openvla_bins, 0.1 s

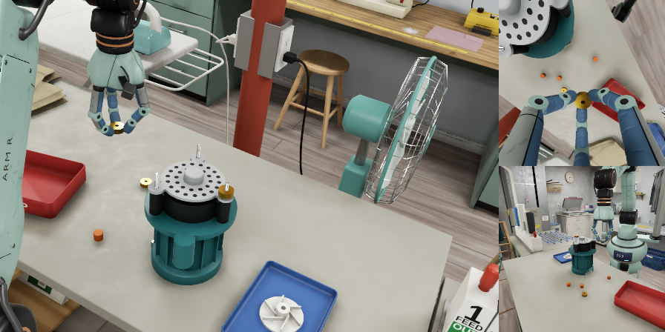R -239 -75 904, -13 80 58, -99 -16 0, 20, tips 0 -17 146, 17 9 146, -16 9 146. Base. Camera 733, 13 -81 -58

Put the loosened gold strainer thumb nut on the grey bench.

125 138 138 124 149 144 10 128 128 128 128 128 128 128 128 128 128 128 128
